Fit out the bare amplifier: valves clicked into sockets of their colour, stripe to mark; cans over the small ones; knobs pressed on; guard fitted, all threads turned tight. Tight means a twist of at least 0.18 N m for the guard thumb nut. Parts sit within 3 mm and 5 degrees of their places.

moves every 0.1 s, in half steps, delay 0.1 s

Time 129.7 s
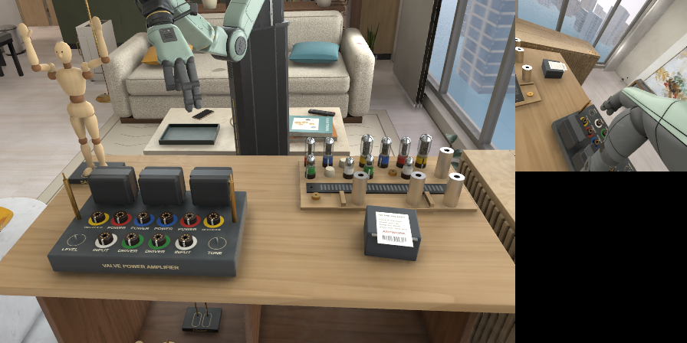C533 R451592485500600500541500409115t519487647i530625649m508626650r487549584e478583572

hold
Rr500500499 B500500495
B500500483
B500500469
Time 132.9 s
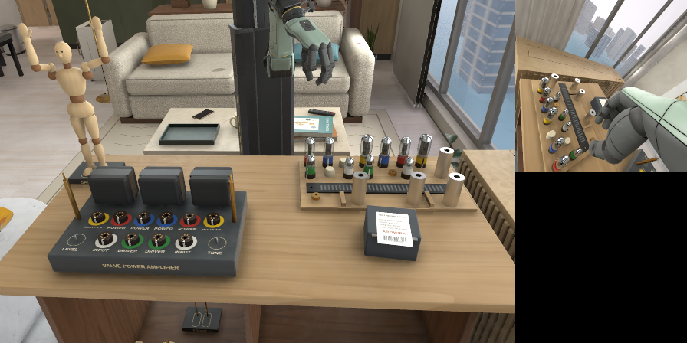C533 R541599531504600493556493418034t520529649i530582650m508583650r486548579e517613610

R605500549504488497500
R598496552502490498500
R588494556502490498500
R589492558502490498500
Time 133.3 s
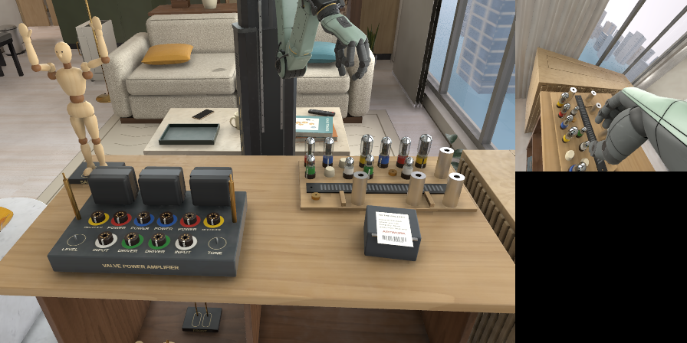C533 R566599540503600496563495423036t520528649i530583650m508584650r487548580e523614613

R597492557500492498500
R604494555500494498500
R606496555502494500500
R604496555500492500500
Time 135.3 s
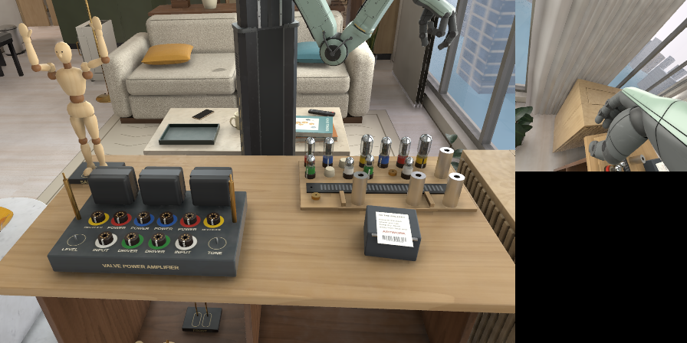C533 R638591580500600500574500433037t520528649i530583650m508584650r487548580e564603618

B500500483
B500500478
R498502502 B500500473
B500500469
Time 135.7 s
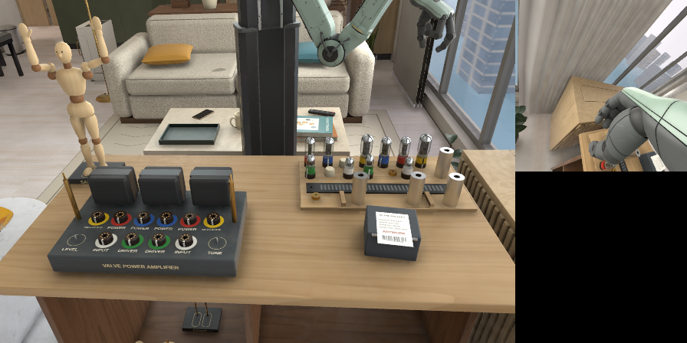C533 R633591573500600500570500429037t520528649i530583650m508584650r487548580e562604615

B500500465
B500500461
B500500457
B500500453
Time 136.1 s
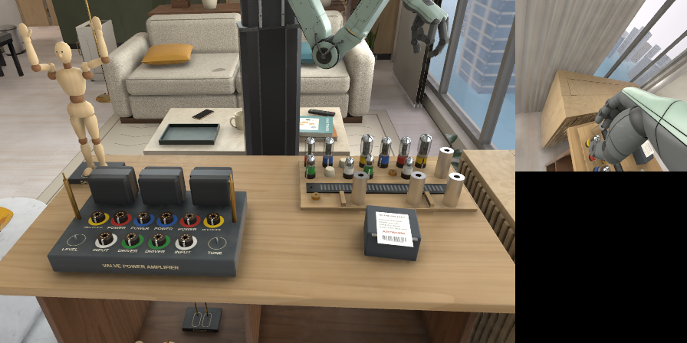C533 R623592559500600500562500422037t520528649i530583650m508584650r487548580e558604610

B500500449
R498500502 B500500446
B500500443
B500500440
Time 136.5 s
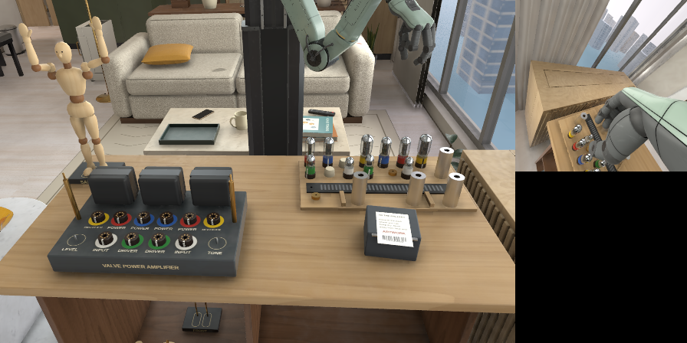C533 R607591543500600500549500413037t520528649i530583650m508584650r487548580e550604603

B500500438
B500499436
B500499434
B500499432
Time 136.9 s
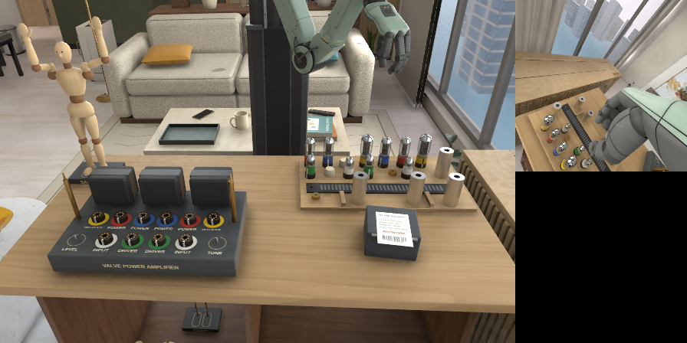C533 R585592526500600500531500405037t520528649i530583650m508584650r487548580e540604597

B500499431
B500499431
B500499430
B500499429
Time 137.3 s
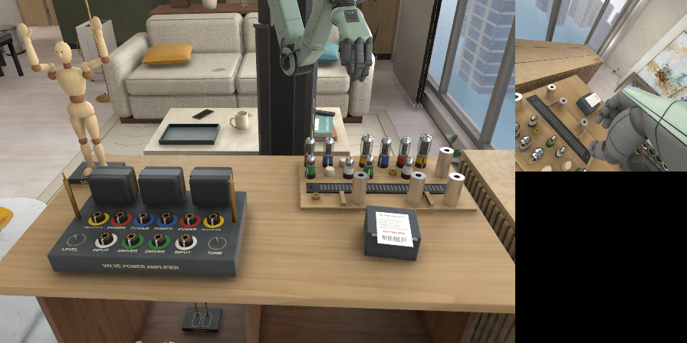C533 R558592514499600500510500401037t520528649i530583650m508584650r487548580e527604591

B500499430
B500499431
B500499432
B499499433
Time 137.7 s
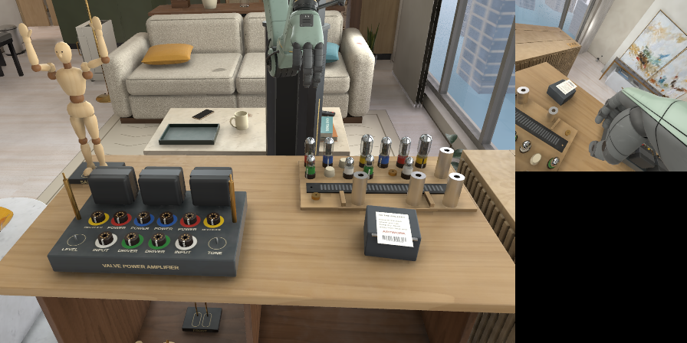C533 R527592507499600500489500401037t520528649i530583650m508584650r487548580e511604589

B499499434
B500499435
B500499438
B499499442
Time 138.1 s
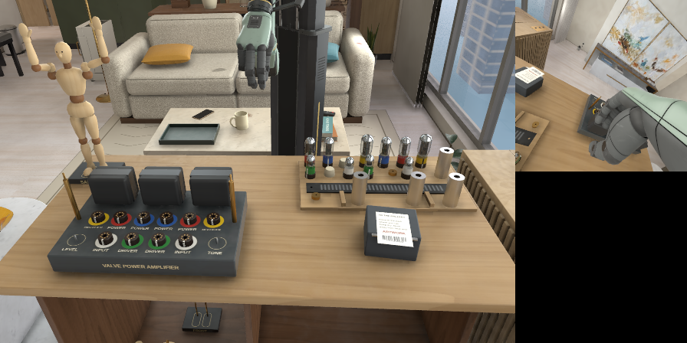C533 R495591507500600500469500405037t520528649i530583650m508584650r487548580e498604591

B498499441
B498499441
B498499445
B498499451
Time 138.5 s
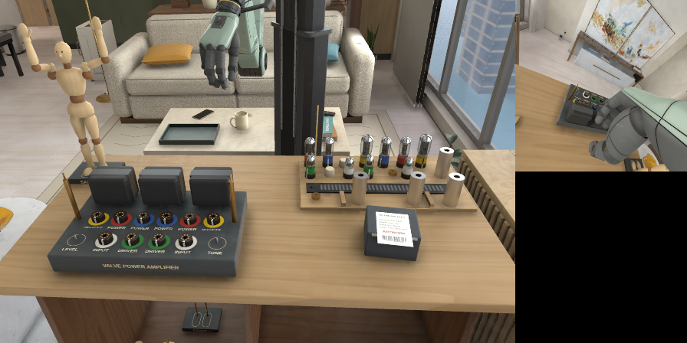C533 R472592511500600500454500411037t520528649i530583650m508584650r487548580e488604593

B500499456
B501499461
B501499467
R493500507 B500499472
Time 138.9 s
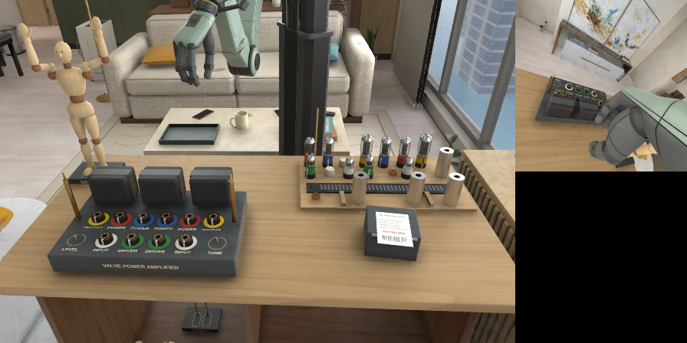C533 R454592518499600500442500418037t520528649i530583650m508584650r487548580e480604598

R501500504 B500499475
B500499480
B500499485
R504502497 B499499489
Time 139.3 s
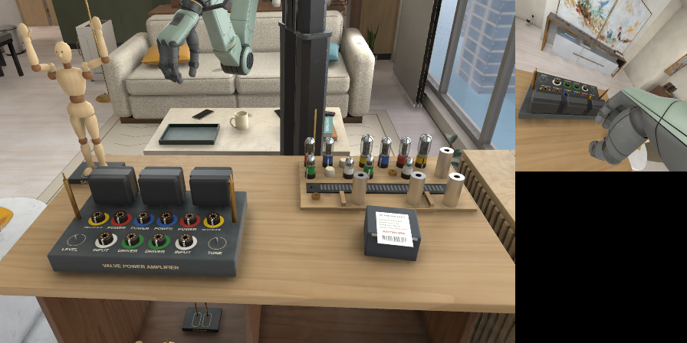C533 R444591523500600500437500423037t520528649i530583650m508584650r487548580e476604600

B499499493
B502499497
B512499500
B526499503
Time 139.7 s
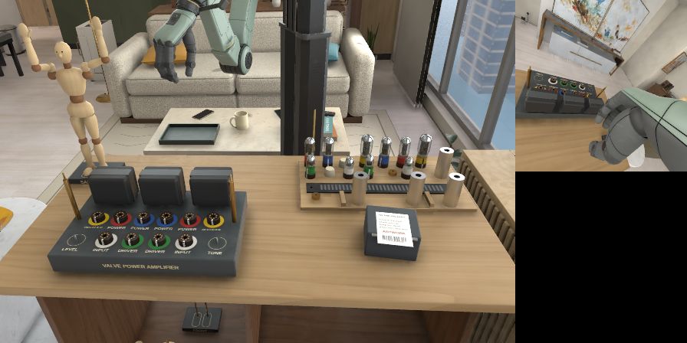C533 R441591524499600500435499424037t520528649i530583650m508584650r487548580e474604601

B538500510
R493508485 B543500513
B541500512
B532501512
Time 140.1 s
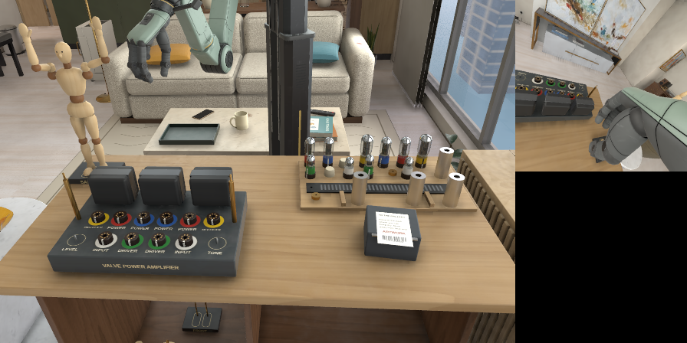C533 R422591522500600499434500425037t520528649i530583650m508584650r487548580e460603595

B519501512
B506501510
B500501508
B500501509
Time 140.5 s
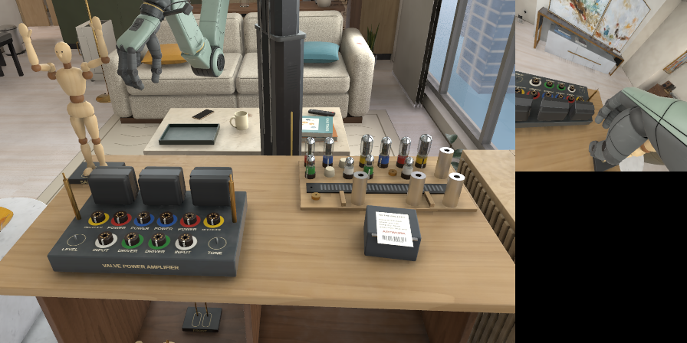C533 R420592516500600500436500423037t520528649i530583650m508584650r487548580e453603591

B501501514
B503501522
B504501529
R501498504 B504501535
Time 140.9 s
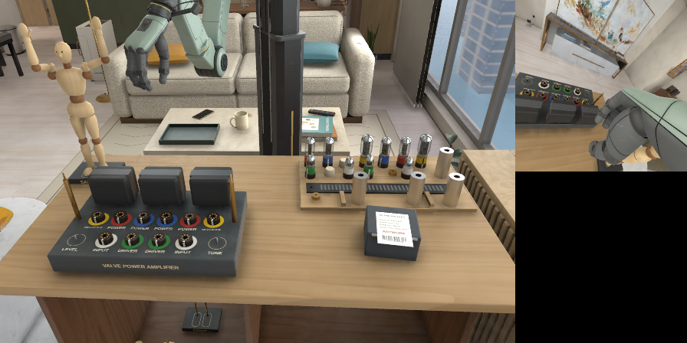C533 R427592511500600500440500420037t520528649i530583650m508584650r487548580e455603589

B505501541
B506500545
B506500551
R500500498 B507500555
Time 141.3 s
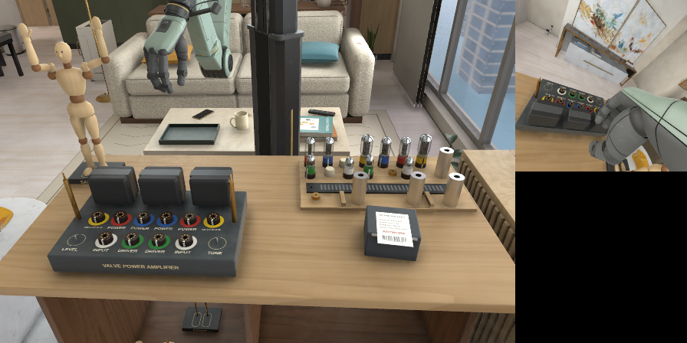C533 R443592504500600500451500413037t520528649i530583650m508584650r487548580e460603584

R502498502 B508500559
B508500562
B508501565
B508501567
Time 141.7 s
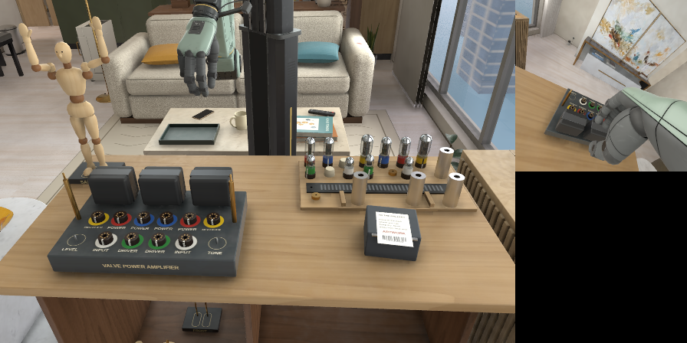C533 R466591497500600500467500405037t520528649i530583650m508584650r487548580e468603579

B509501568
B509501569
B509501570
B509501570
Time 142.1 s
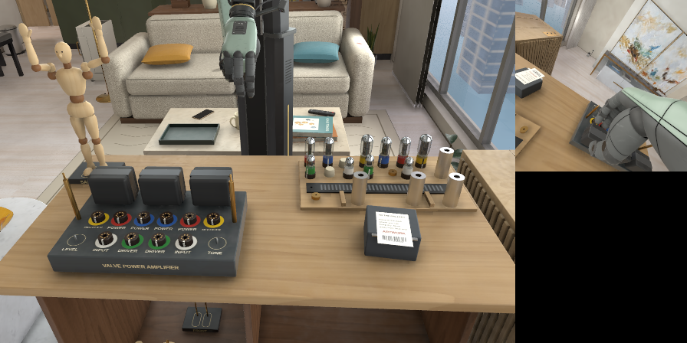C533 R494592494500600500488500401037t520528649i530583650m508584650r487548580e479603575

B509501569
B508501568
B508501566
B508501563
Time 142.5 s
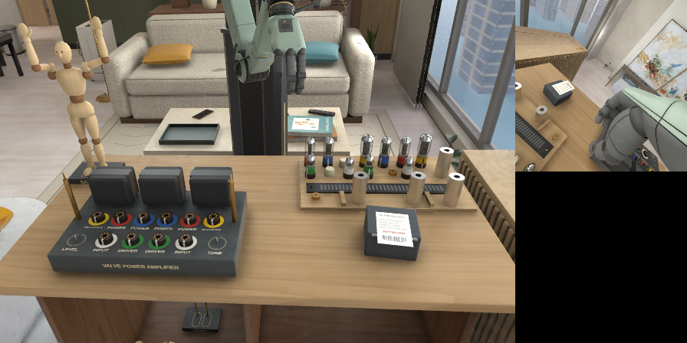C533 R522592496500600500509500400037t520528649i530583650m508584650r487548580e491603573

B508500560
B507500557
B506500554
B506500549
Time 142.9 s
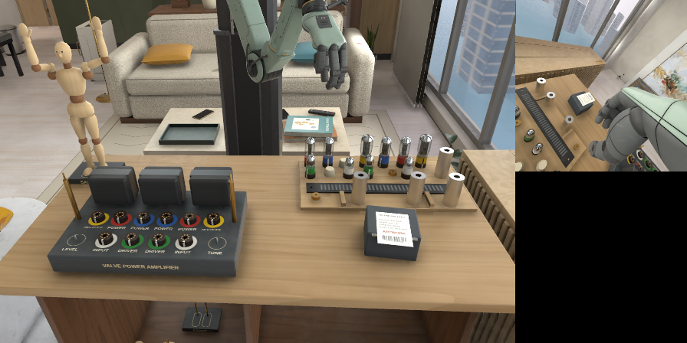C533 R545592504500600500526500404037t520528649i530583650m508584650r487548580e501603573

B506500544
B505500539
R498500498 B504500534
B504500528
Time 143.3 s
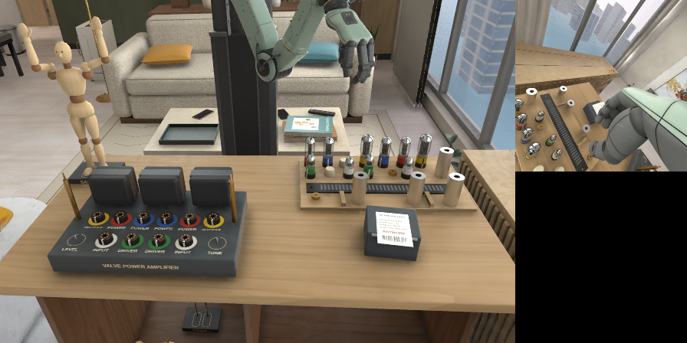C533 R561592511500600500539500408037t520528649i530583650m508584650r487548580e509603574

B503500522
B502500516
R498500498 B501500510
hold
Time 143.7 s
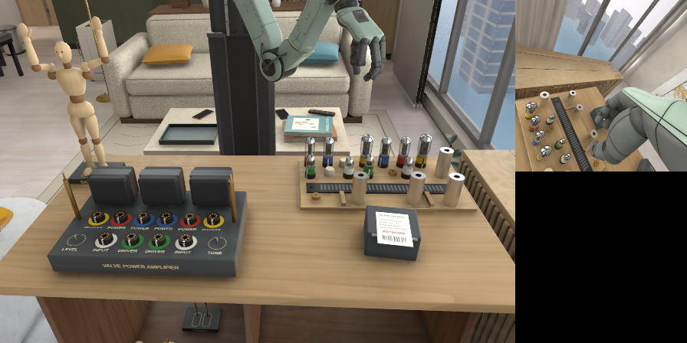C533 R568592516500600500545500411037t520528649i530583650m508584650r487548580e512603576

hold
hold
R500504500 B500500500
R500514500e500514500
R500530500e500532500
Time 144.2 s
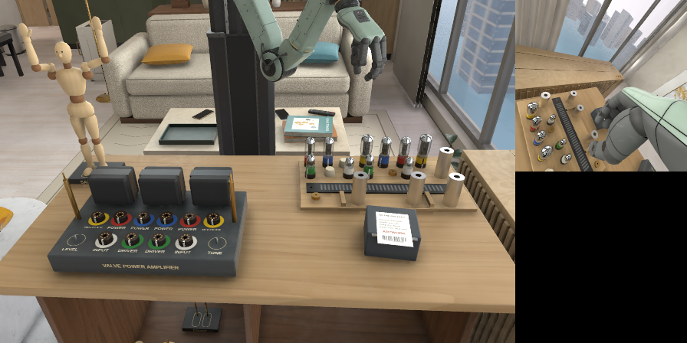C533 R568592516500600500545500411037t520528649i530583650m508584650r487548580e512603576

R500544500e498542502
R500550500e495544505
R500546500e496542503
R500542500e500540500
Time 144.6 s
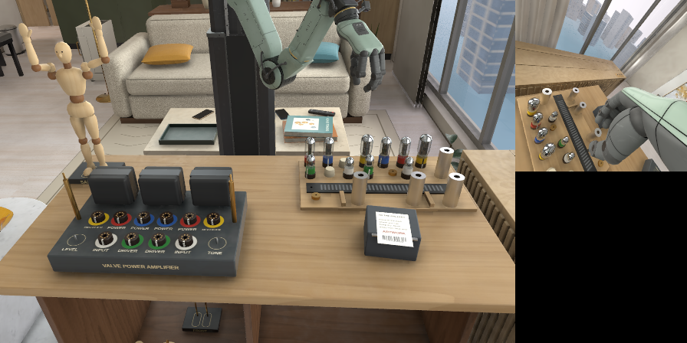C533 R568601516500600500545500411037t520528649i530583650m508584650r487548580e512611576

R500538500e502540500
R498534500e504538497
R498520500e509530492
R500506500
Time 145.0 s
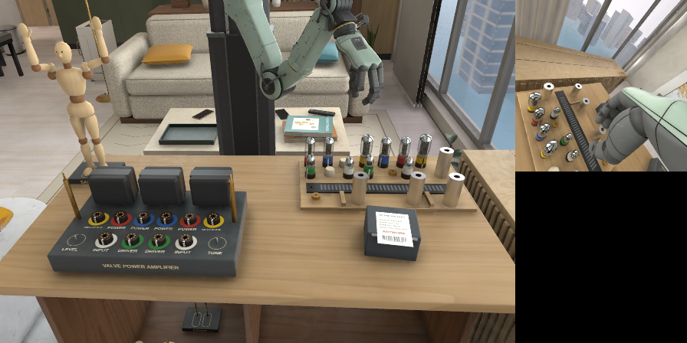C533 R568610516500600500545500411037t520528649i530583650m508584650r487548580e512620576

hold
hold
hold
hold
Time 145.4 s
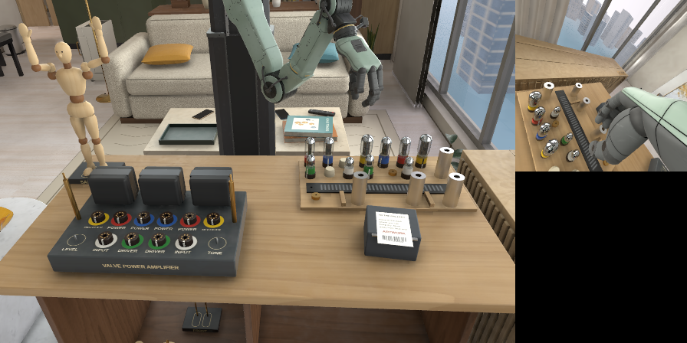C533 R568610516500600500545500411037t520528649i530583650m508584650r487548580e513622575

R520518496500496500500
R543538492500492500500t500502500i500498500m500498500
R569560489500488500500t500504500
R589576487500484500500t501518496i500491498m500492498r500500498
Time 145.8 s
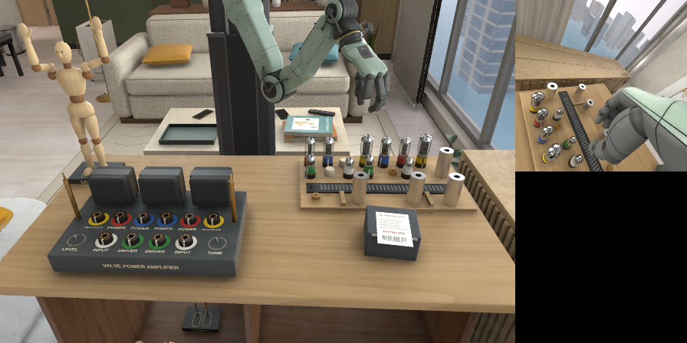C533 R575616514500600500549500413035t520529649i530582650m508583650r487548580e513622576

R597586485500482500500t500501500i500499500m500498500r500501500
R597588485500482498500r500500501
R595588486499482496500r500500501
R585588486499484496500
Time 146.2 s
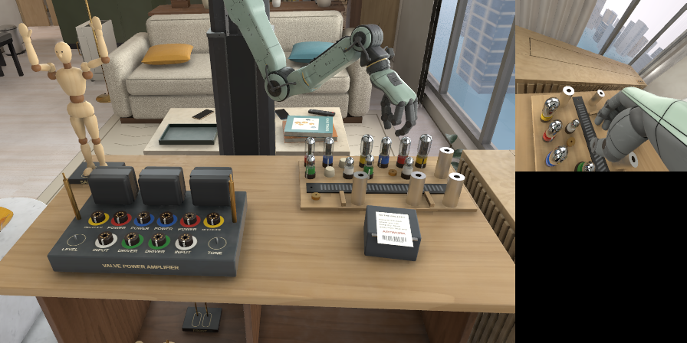C533 R595634511499600501560501420028t520533648i530580650m508580650r487549580e516621578

R559578491499488496500
R534562495
R514534499498498498500
hold
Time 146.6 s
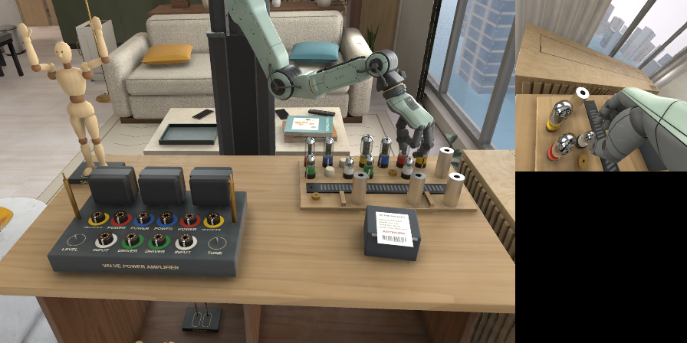C533 R607650509499600501565501424030t520531649i530581650m508581650r487549580e519620577

hold
R500500500500500498500
R500504500
R500516500
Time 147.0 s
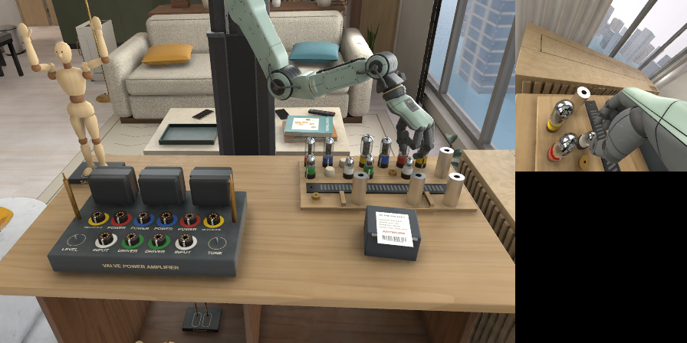C533 R607650509500600500566500424030t520531649i530581650m508581650r487549580e518620577

R500528500t500502500i500498500m500499500
R500534500t500505500i500495500m500495500
R500532500t500505500i500495500
R500524500t500505500i500494500m500495500
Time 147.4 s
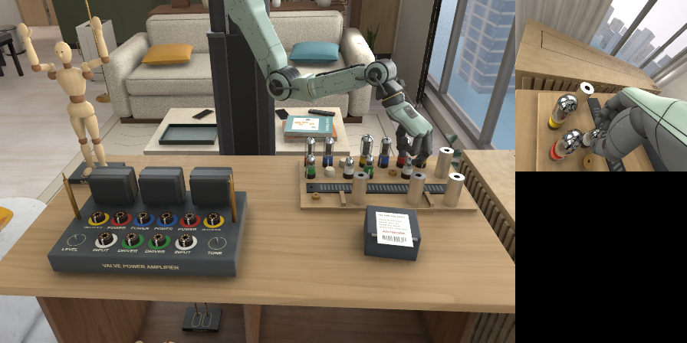C533 R607656509500600500566500425024t520535649i530577650m508578650r487549580e517621578

R500514500t500504500i500494500m500495500
Rt500499500i500499500m500495500
Rt501507498i500496499m500498499
Rt502523493i499489496m500492496r500500497
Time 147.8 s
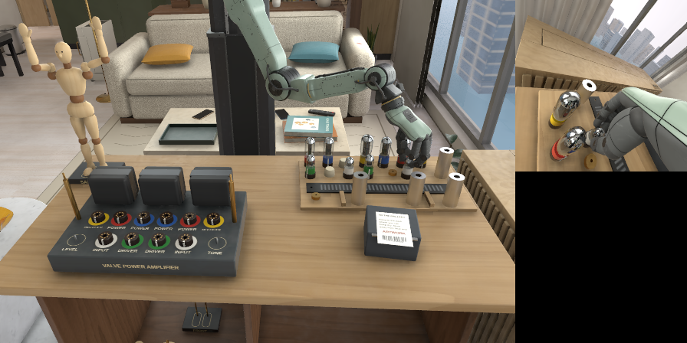C533 R607658509500600500566500424020t520535649i531574650m508574650r487549580e517621579

Rt504536485i497482493m499486492r500500496
Rt505539483i497481492m499483492
R500504500t505539483i497480492m499483492r500500497
R500500500r500500497
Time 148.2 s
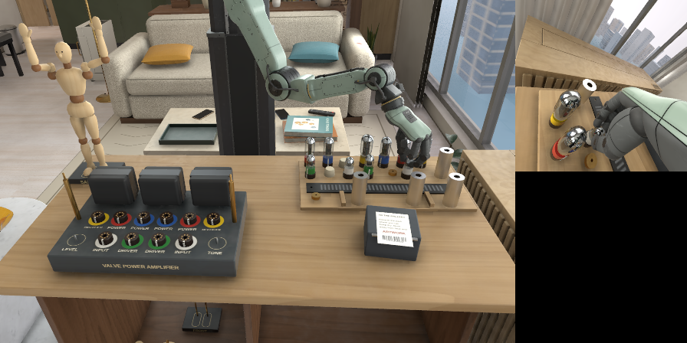C533 R607658509500600500566500424015t520539648i531573650m508573649r487549576e517621579

R500484500r500500497
R496466499r500501497
R476454490500506500500r500501497
R447456480500512500500
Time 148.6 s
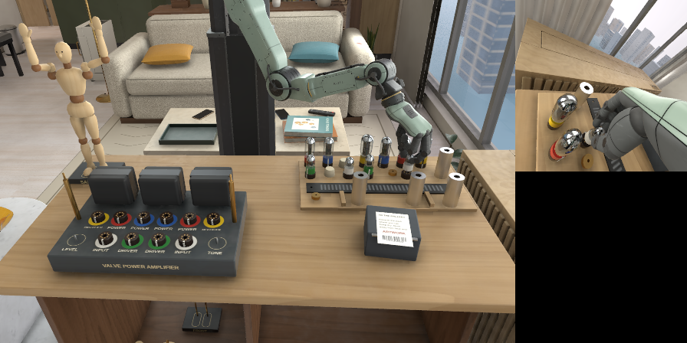C533 R606654509500600500565500424015t520539648i532572650m508573649r487549572e517621578

R416458467500518500500r500501497
R394462457500522500500
R383466453500526500500
R381468454500526502500i495480492r500501498
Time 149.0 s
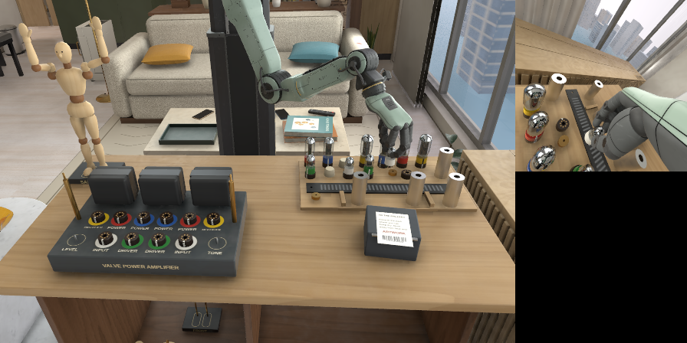C533 R587645501501600500553499415015t520539648i532572650m508573649r487550569e511624578

R381470454500526502500
R381470452500526502500
R381472452502528502500
R381470452500528502500
